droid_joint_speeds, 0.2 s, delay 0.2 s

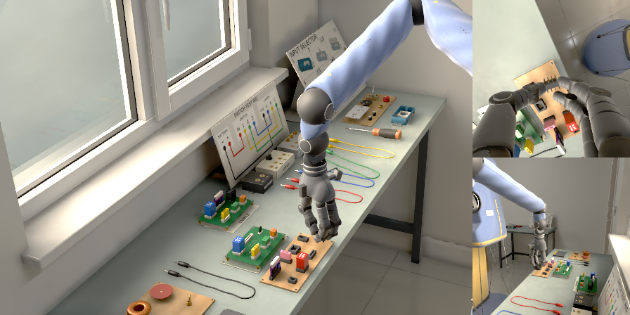R joints 112 41 -123 122 -66 7 18, 621 -219 56, -5 1 -100, -86 51 5, 14, tips 0 -20 176, 15 20 178, -15 14 177. Torso joints 592. Camera 14 1255 1110, 44 -77 -46, -88 -47 -6

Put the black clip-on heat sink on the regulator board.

[-0.10, -0.11, 0.17, -0.51, -0.11, 0.14, 1.52, 1.00, 0.000, 0.000, 0.000, 0.000, 0.000, 0.000, 0.000, 0.000, 0.000, -0.001]
